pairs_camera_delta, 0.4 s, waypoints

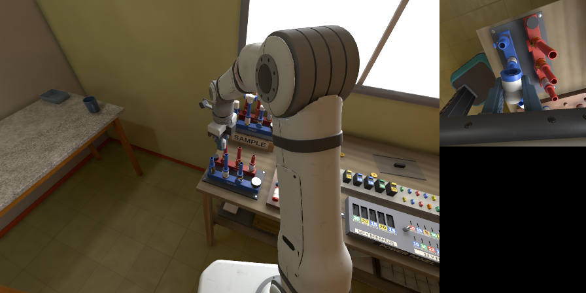R 10 -8 762, 1 70 71, 57 -59 57, 23. Base. Camera 743, 0 -70 -72

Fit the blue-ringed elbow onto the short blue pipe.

position x=-43 y=+33 z=+51 rotation rx=-0.2 ry=-8.9 rz=-8.6 grip=-23 | base forward=+0 left=+0 turn_left=+0.0
